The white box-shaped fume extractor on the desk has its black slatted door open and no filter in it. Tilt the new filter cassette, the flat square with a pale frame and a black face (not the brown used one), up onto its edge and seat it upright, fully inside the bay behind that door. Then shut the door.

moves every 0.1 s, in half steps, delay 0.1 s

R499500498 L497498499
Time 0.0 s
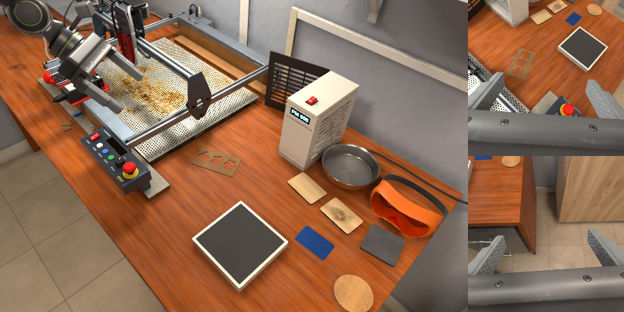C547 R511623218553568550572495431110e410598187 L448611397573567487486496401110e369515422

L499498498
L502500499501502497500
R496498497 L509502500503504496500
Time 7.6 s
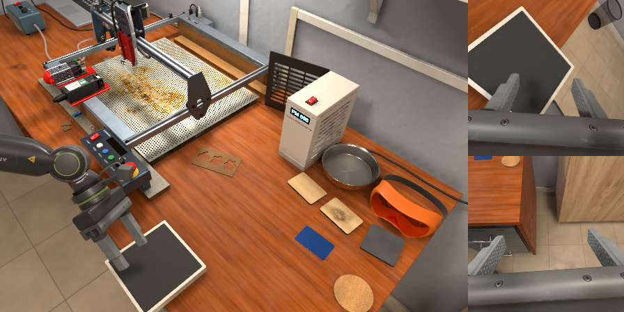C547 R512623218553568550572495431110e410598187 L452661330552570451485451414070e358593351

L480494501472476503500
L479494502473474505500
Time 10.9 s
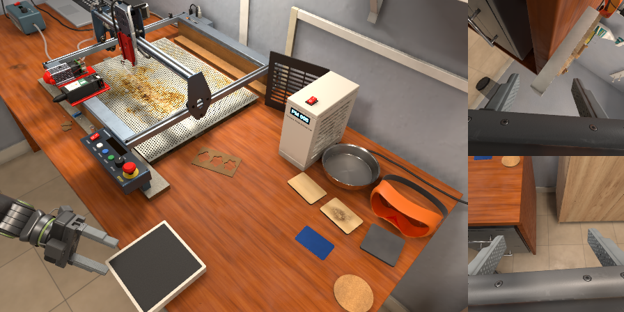C547 R512623218553568550572495431110e411598187 L440675335592531475538414535070e357593341

L528500492
L516488496
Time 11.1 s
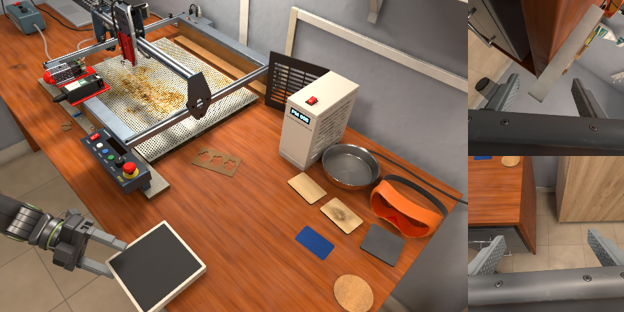C547 R512623218553568550572495431110e411598187 L444675334592531475538414535070e359595340

L508474498
L502464499
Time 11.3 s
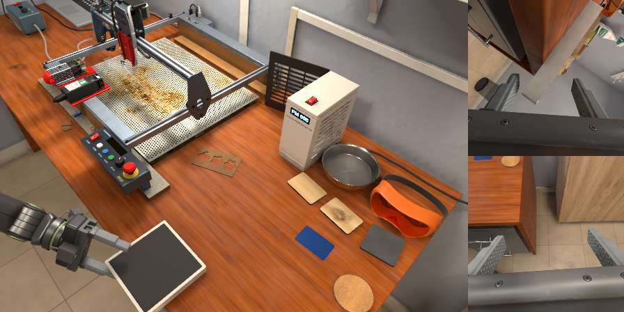C547 R512623218553568550572495431110e410598187 L445673333592531475538414535070e357594340

L499456503
L503450505500500500462
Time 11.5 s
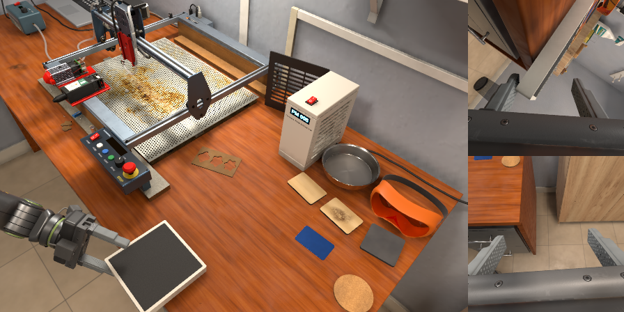C547 R511623218553568550572495431110e410598187 L445668333592531475538414535070e354591339

L504450507
L504456507499500498460
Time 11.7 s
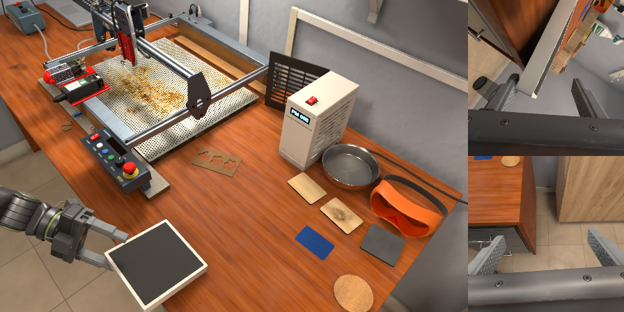C547 R511623218553568550572495431110e410598187 L446661334592531475538414535070e350589338

L503468505
L502480504499500498460
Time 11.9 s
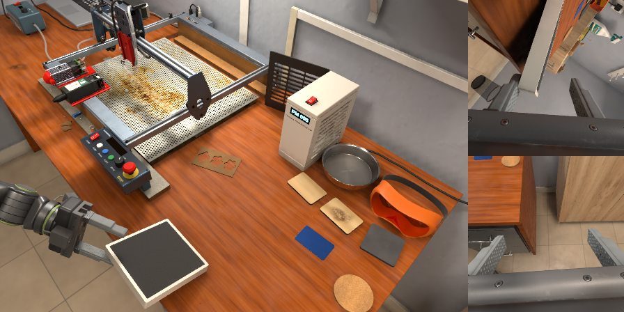C547 R512623218553568550572495431110e411598187 L446659335592531475538414535050e348588338

L499490503500500500460
L498496501500500500464
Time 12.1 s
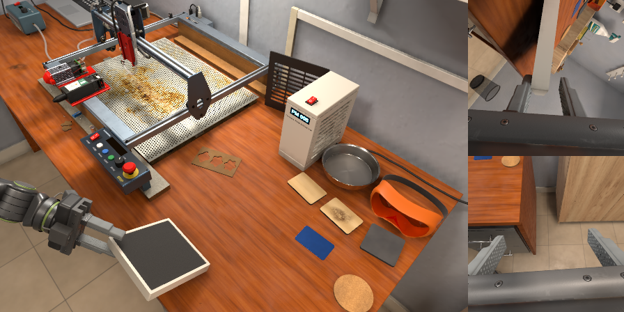C547 R512623218553568550572495431110e411598187 L446658335592531475538414535021e348587338

hold
hold
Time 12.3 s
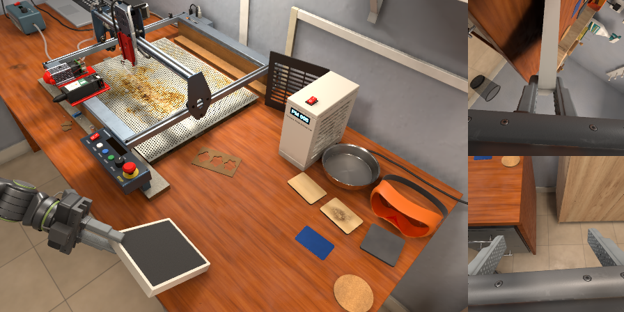C547 R512623218553568550572495431110e411598187 L446658335592531475538414535019e348587338

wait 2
L501496502496500502500
L503490505494500505500
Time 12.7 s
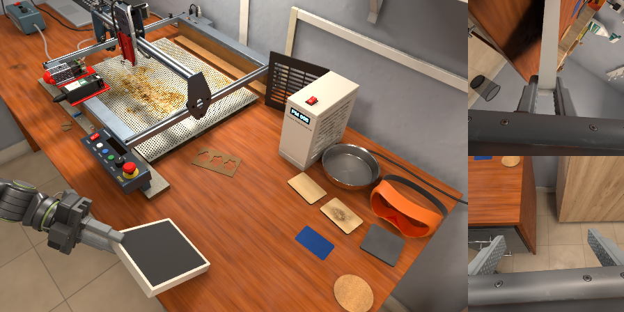C547 R512623218553568550572495431110e410598187 L447657335592531475538415535019e348587338

L506484508491500509500
L507476510486500512500
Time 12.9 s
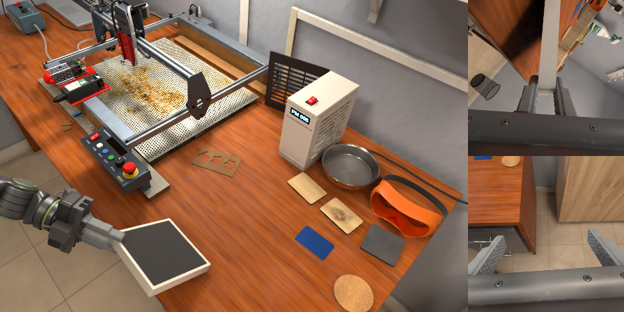C547 R512623218553568550572495431110e410598187 L448656335590534474542418538019e347586339

L511470512485500515500
L513468516488500515500
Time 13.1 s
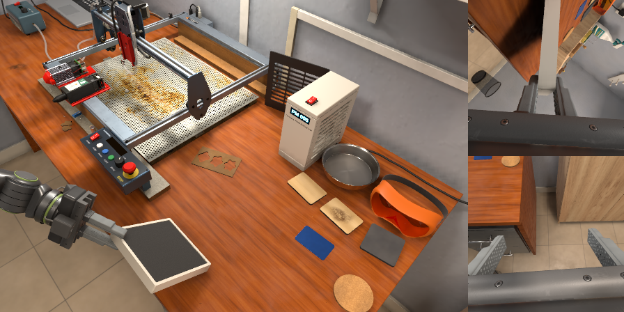C547 R512623218553568550572495431110e411598187 L448654336589537472546422542019e345585341

L520464526493502513500
L529462534500502509500
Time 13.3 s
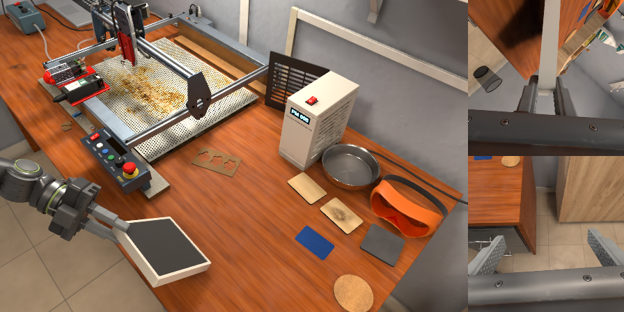C547 R512623218553568550572495431110e410598187 L450650338586542471551426544019e345584345

L537460546508504507500
L544460554514506506500
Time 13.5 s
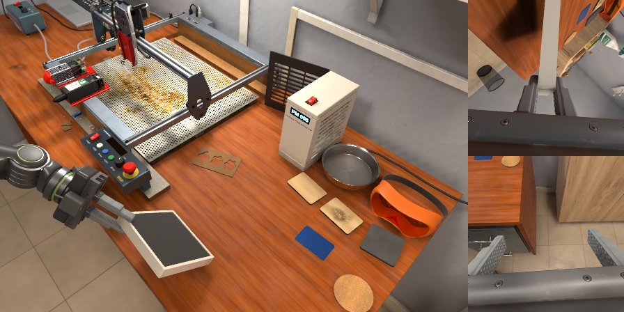C547 R511623218553568550572495431110e410598187 L455645344584546470555427541019e346585352

L547462559521506505500
L545464560522508504500
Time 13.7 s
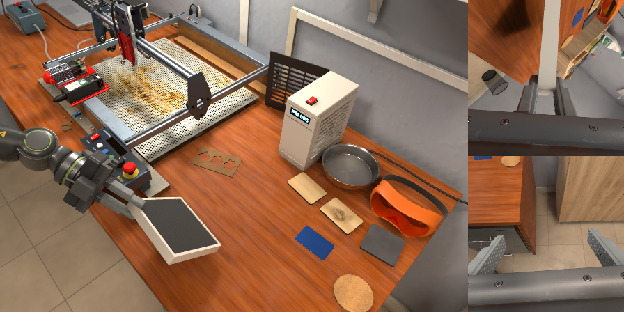C547 R512623218553568550572495431110e411598187 L459642349582549471557426536019e349585361

L542474559523510506500
L540486560527510509500
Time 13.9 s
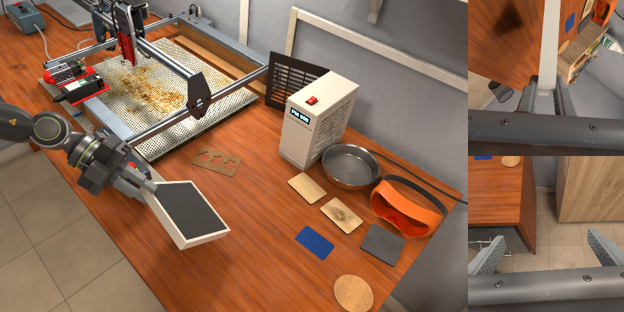C547 R512623218553568550572495431110e410598187 L464638356580554473560424527019e353584371

L538492564531510508500
L537496567533510508500
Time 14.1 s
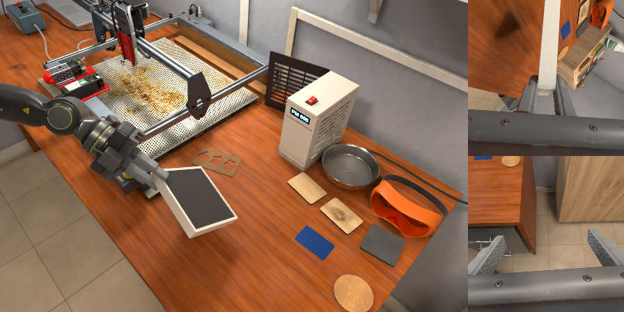C547 R512623218553568550572495431110e410598187 L469637362577559476564424516019e358583379

L536496565533510508500
L536496565531512508500
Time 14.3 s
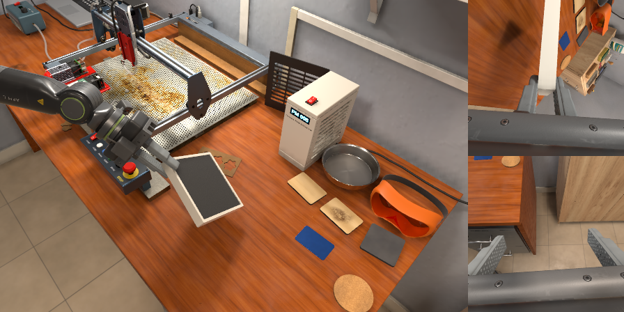C547 R512623218553568550572495431110e410598187 L473637370574565481566425503019e364582386

L536496565531512508500
L538498564533512508500
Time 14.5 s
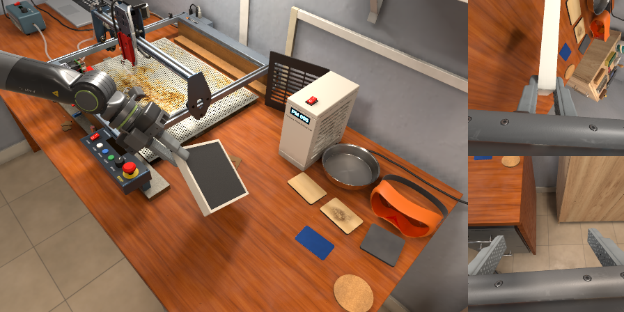C547 R512623218553568550572495431110e410598187 L478637377571569485569428491019e370581392

L538496564534512509500
L535494563534512509500
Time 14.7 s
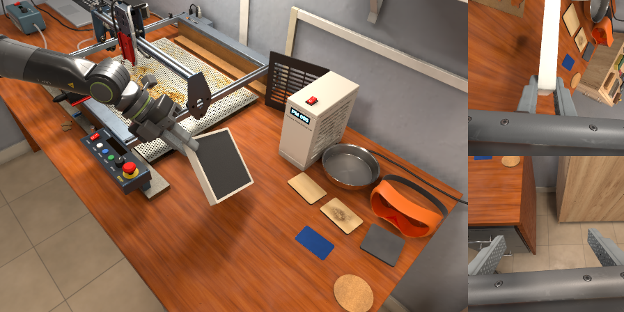C547 R512623218553568550572495431110e410598187 L482637384568573491570432479019e376580396

L535494563531512508500
L536496565531510508500
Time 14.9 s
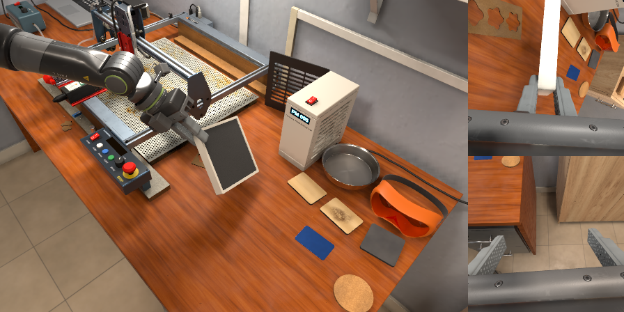C547 R512623218553568550572495431110e410598187 L487636392564576498572439467019e381579399

L537494567533510508500
L538494564533512508500
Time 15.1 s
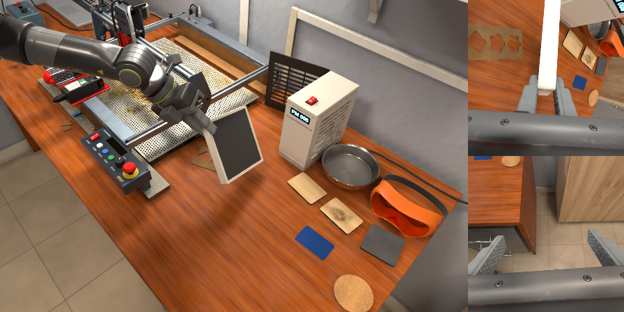C547 R512623218553568550572495431110e410598187 L492636401561579506572448454019e387579401

L538494564534512509500
L539494561531512508500
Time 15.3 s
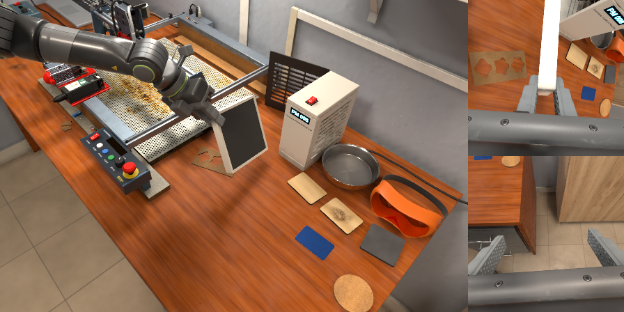C547 R512623218553568550572495431110e410598187 L496636406559580512571454447019e392579402

L544496554526510507500
L548500549523508506500
